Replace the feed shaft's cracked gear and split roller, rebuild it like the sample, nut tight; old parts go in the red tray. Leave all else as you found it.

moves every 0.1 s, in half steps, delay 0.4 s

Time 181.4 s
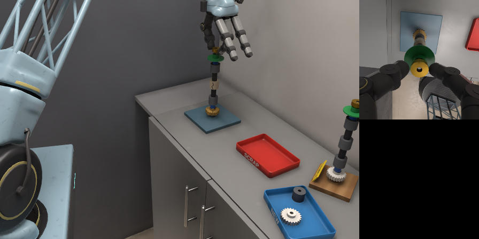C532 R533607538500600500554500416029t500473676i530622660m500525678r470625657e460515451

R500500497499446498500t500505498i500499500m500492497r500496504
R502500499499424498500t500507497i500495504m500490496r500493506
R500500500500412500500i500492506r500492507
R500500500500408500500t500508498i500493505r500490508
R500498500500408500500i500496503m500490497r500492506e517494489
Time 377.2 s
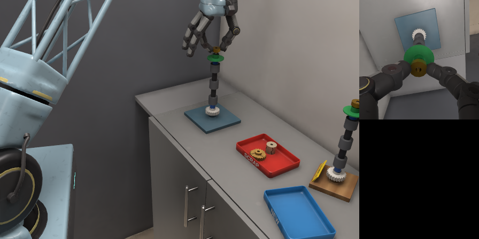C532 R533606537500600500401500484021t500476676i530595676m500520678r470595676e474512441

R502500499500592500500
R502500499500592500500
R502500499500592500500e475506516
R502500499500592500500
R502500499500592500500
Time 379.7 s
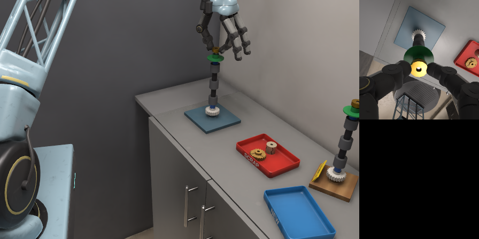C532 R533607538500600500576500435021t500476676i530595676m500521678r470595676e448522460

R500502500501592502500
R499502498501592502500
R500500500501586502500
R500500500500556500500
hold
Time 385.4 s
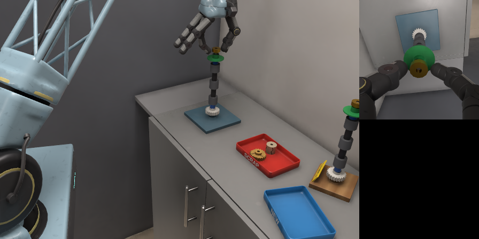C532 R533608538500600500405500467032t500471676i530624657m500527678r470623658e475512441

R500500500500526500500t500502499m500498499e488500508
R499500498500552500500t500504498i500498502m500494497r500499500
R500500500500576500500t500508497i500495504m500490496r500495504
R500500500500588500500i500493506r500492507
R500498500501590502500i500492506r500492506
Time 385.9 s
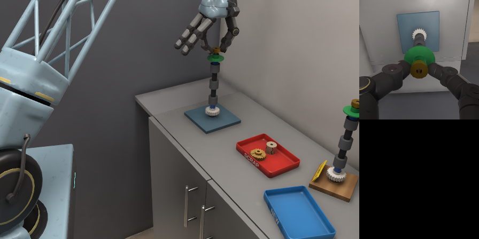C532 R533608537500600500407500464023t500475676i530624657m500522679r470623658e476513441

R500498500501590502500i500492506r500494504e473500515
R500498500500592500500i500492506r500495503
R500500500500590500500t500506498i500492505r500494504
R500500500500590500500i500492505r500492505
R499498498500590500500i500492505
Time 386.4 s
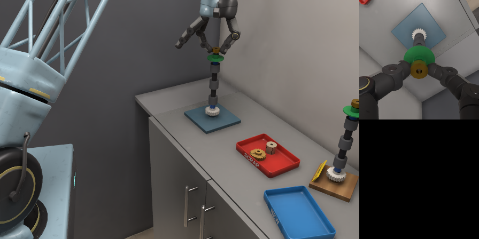C532 R533608538499600500405499530022t500476676i530617663m500521678r470613667e471513443

R500500500500590500500i500493504
R502500499500590500500i500493504r500497501e475506516
R502500499500590500500i500493504r500498501
R500500500500592500500i500494503r500498501
R502500499501592502500i500494503r500496502
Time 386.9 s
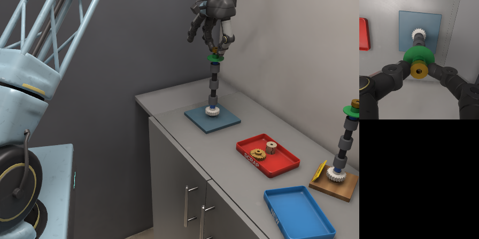C532 R533608538500600500454500589021t500476676i530605670m500521678r470603673e465513447

R499500498501590502500
R500500500500590500500e476512518
R502500499500590500500
R502500499500590500500
R500500497500590500500
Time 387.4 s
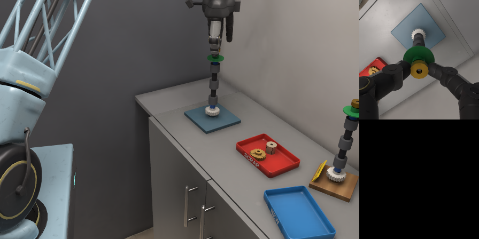C532 R533608538500600500531500595022t500477675i530596675m500521678r470599675e460515451

R499500498500590500500e477514519
R499500498500590500500
R502500499501590502500
R502500499501590502500
R500500497500590500500e480516520
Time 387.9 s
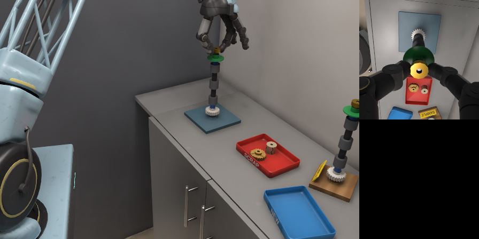C532 R533608538500600500585500552022t500477675i530595676m500521678r470598675e455517455

R499500498500592500500
R499500498500592500500
R500500497501590502500
R499500498501590502500e483520520
R500500497500590500500
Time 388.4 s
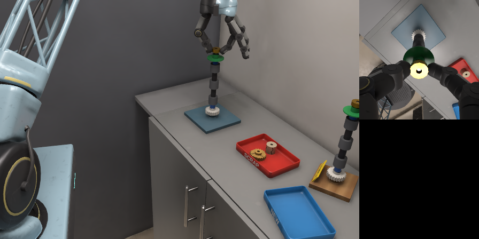C532 R533608538500600500597500477021t500476675i530595676m500521678r470598675e450521459

R500500500500590500500
R500500500500590500500
R499500498501590502500
R499500498500590500500e484522519
R500500497500584500500
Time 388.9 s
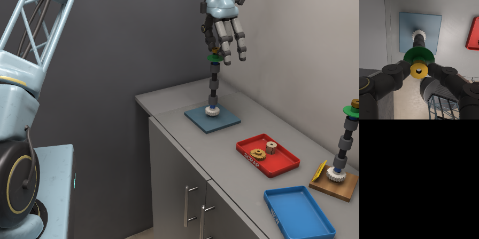C532 R533608538500600500545500411021t500476676i530595676m500521677r470598675e445525463

R500500500500556500500
hold
hold
hold
Rt500503499m500495499r500499500
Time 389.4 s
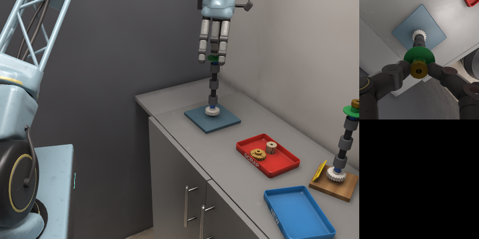C532 R533608538500600500471500404021t500476676i530595676m500521677r470597675e442530467

R500500500500496500500t500499500m500499500r500499500
R500500500500488500500m500501500r500501500
R499500498500474500500t500499500r500501500
R500500497500450500500t500499500m500501500
R502500499500426500500t500498500m500501500e511486491
R502498499500412500500t500495500i500502499m500505500r500501499
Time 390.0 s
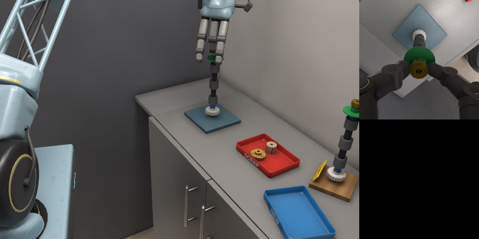C532 R533608538500600500469500405023t500475676i530595676m500522678r470596676e441530467

R500498500500408500500t500494500i500514492m500505500r500514492
R499498498500408500500i500520489m500505500r500516490
R500500500500408500500t500498500i500518489r500516490e514486486
R500498500500410500500i500514491m500501500r500513490
R499500498499410498500i500511491r500512491
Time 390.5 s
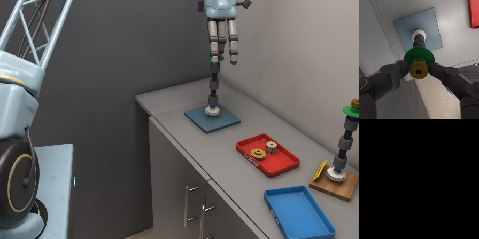C532 R533608538500600500523500403030t500472676i530596676m500525678r470598675e443527465

R499498498500408500500i500509493r500509493
R500498497500408500500i500506495
R500498500500410500500r500502498e515486484
R500500500500410500500
R500500500500408500500
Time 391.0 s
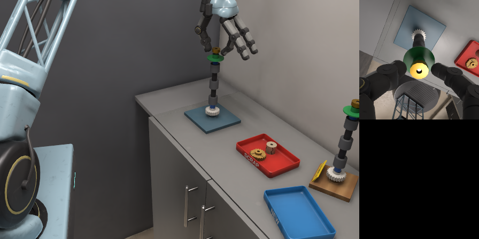C532 R533608538500600499586499449037t500469676i530620661m500528678r470621660e448523461

R502498499502408499500r500503497
R500500497500410500500e516486484
R497498500500410500500
R500500500500410500500
R502498499500410500500
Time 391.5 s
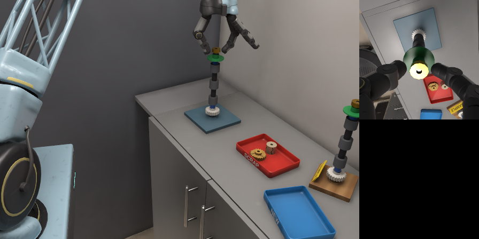C532 R533608538500600500598500518037t500469676i530625657m500528678r470622659e453519457

R500500497500410500500e518494484
R498500501500408500500
R500500500500408500500
R502496499502408499500
R502498499502410499500
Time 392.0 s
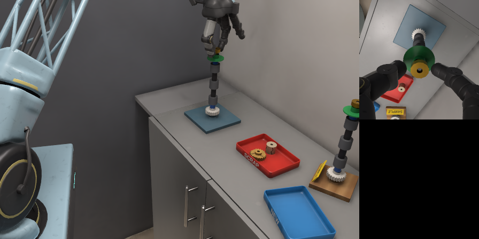C532 R533608537500600500550500587037t500469676i530625657m500528678r470622660e458516453

R499500498499410498500e517494489
R500500500499410498500
R500500500500410500500
R502498499500410500500
R502498499500408500500
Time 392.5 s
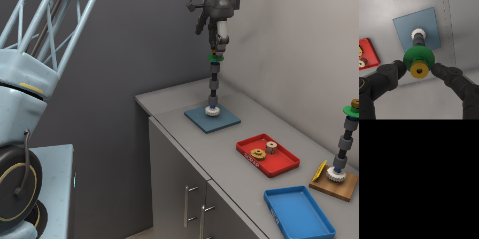C532 R533608537500600501480499598037t500469676i530625657m500528678r470622660e463514448

R498500501500408500500e517498489
R499500498500410500500
R499500498500410500500
R502500499500410500500
R502500499500408500500
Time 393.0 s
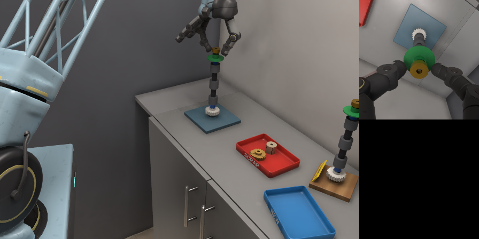C532 R533608538500600500416500555037t500469676i530625657m500528678r470622660e469513445

R500500500499414498500
R500498500500444500500
R500498500500478500500
hold
hold
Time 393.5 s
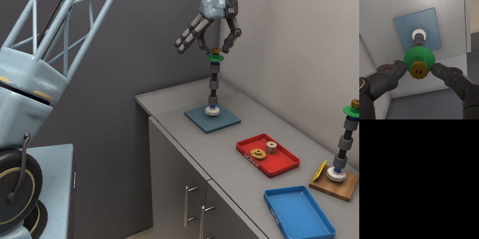C532 R533608537499600500404499471037t500469676i530625657m500528678r470622660e474513441

R499500498500494500500t500502500m500499500r500503497
R499500498500486500500t500505500m500495500
R499500498500480500500
R500500500500480500500t500505500m500495500r500503497
R500500500500486500500t500505500m500495500e496500501
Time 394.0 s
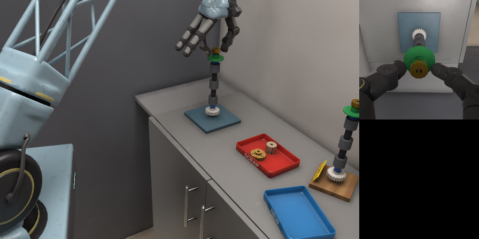C532 R533608538500600500411500455037t500469676i530625657m500528678r470622660e476513440

Rt500505500m500495500
R497498500500508500500t500505500m500495500
R500498500500524500500t500502499m500497499
R500500500500552500500t500505498i500495504m500494497r500501499
R499500498500576500500t500507497i500493506m500490496r500496503
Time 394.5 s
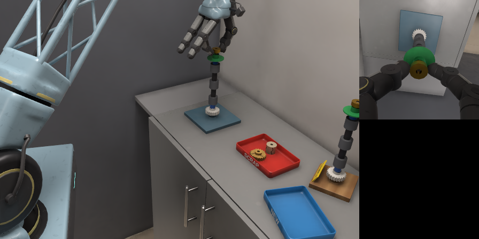C532 R533608537500600500418499443024t500475676i530625657m500522678r470621660e477513440

R499500498500590500500i500493506r500493506
R499498498501592502500t500507498i500492506m500490497r500493506
R500498500501592502500i500492506r500495504e473500515
R499498498500592500500i500492506r500495503
R499498498500592500500i500492505
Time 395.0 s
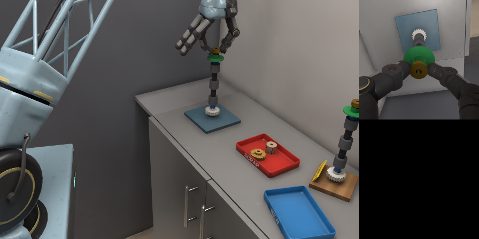C532 R533608538500600500402500479022t500476676i530620661m500521678r470617664e474513441

R500498497500590500500i500492505r500498501
R500498497500590500500i500492505r500495503
R499498498500592500500i500492505r500494504
R499498498500592500500i500492504e475506516
R499498498500592500500i500495502
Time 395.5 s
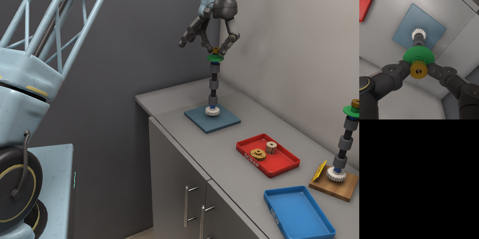C532 R533608538500600500417500556021t500476676i530609669m500520678r470608670e468513445

R499498498500590500500
R499498498501590502500i500497501r500501499
R499498498501592502500e476508518
R499498498500592500500
R499498498500592500500i500498501r500498501
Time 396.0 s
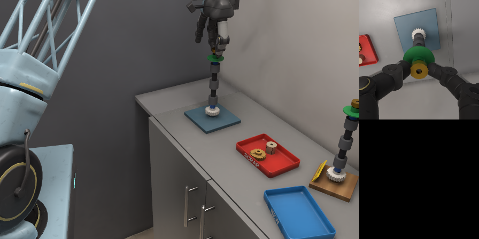C532 R533608538500600500474500597021t500476676i530598675m500521678r470603673e463514448

R499498498500590500500
R499498498501590502500
R499498498501592502500r500497501e477512519
R499498498501592502500
R499500498498592501500
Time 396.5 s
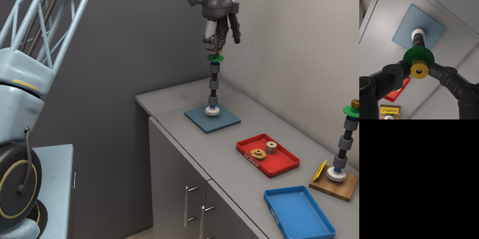C532 R533608538500600500557500582021t500477676i530595676m500521678r470603673e457516452

R499498498498590501500r500497501
R500498500500590500500r500496502
R499498498500592500500e479516518
R499498498500592500500
R500498500500592500500
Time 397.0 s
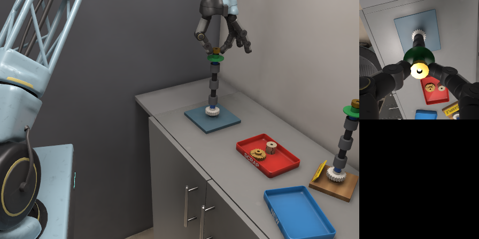C532 R533608538500600500599500516021t500477676i530594676m500522678r470599675e452519457

R499498498501590502500
R500498497501592502500e481518518
R499498498500586500500
R499498498500556500500
R499498498500522500500
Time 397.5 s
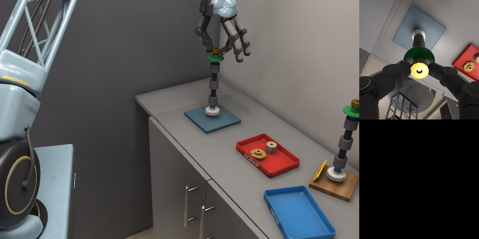C532 R533608538500600500585499448021t500477676i530594676m500522678r470595676e448523461

hold
hold
Rt500505498m500492497
R499498498500496500500t500502499m500497499
R499498498500488500500t500499500m500501500
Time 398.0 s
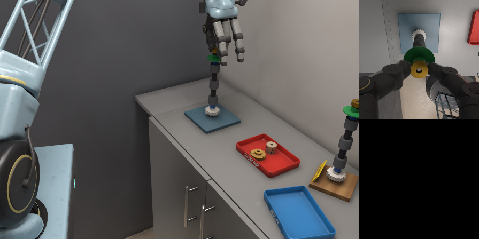C532 R533608538500600500543500410021t500477676i530594676m500521678r470595676e445526464

R499498498500474500500
R502498499500448500500t500499500m500501500
R502498499500424500500t500499500
R502500499500410500500t500496500m500503500e515484484
R499500498500406500500t500493500i500510495m500506500r500510495
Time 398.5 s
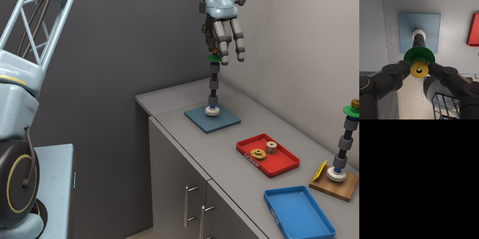C532 R533608538500600500548499412024t500476676i530594676m500523678r470595676e445526464

R499500498500406500500t500493500i500517491r500517491
R502498499500406500500t500496500i500520488m500503500r500522486
R502498499500406500500t500499500i500516489r500519487e518486484
R500498500500406500500t500501500i500514489r500511491
R497500500500408500500i500510492r500508493
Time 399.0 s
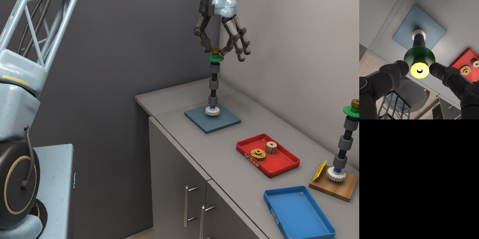C532 R533608538500600500593500463033t500471676i530599674m500527678r470599675e448522460

R499500498500408500500
R500500500500406500500i500504497
R502498499502406499500r500505496e518490484
R502498499502408499500
R500498497499408498500
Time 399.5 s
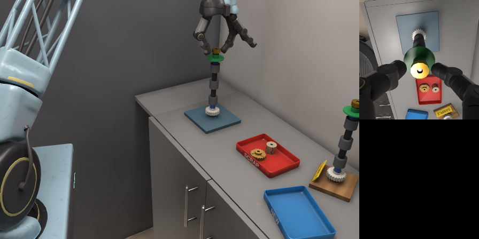C532 R533608537500600500591500542037t500469676i530622659m500529678r470619662e453518456

R500498500499408498500r500504496
R500500500500406500500
R500500500500406500500r500503497e520492486
R502500499500408500500r500504496
R500500500500408500500r500503497
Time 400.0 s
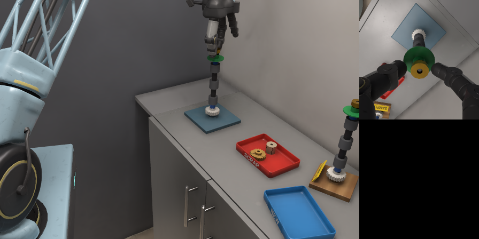C532 R533608537500600500531500595036t500469676i530625657m500529678r470622659e458515452

R502500499500408500500r500503497
R500498497500406500500
R497498500499406498500r500503497e517496486
R500498500499408498500
R500500500500408500500
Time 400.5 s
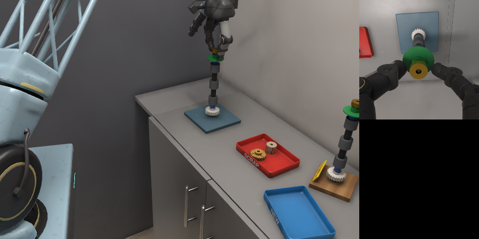C532 R533608538500600500453500588036t500469676i530625657m500529678r470621660e464513448

R502500499500408500500r500503497
R500500497500406500500e520498486
R498498501500406500500r500503497
R500500500500414500500r500503497
R502500499500444500500r500503497
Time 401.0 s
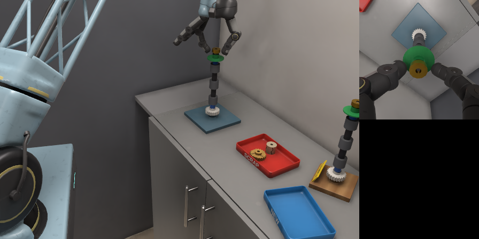C532 R533608538500600500403500526036t500469676i530625657m500529678r470619662e470513444

Rr500503497
R498498501500496500500r500504496
hold
Rr500506495
R499500498500498500500t500504500m500496500r500509492
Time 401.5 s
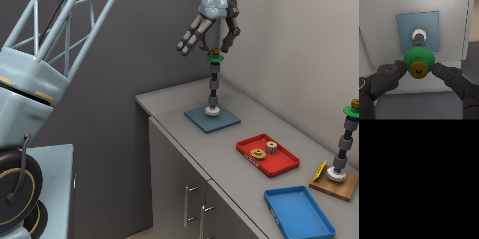C532 R533608537500600500408500461036t500469676i530625657m500529678r470616664e475512441

R499500498500490500500t500506500m500494500
R502500499500482500500
R502500499500480500500t500505500m500494500
R500500500500484500500t500505500m500494500
R500500500500488500500t500505500m500494500
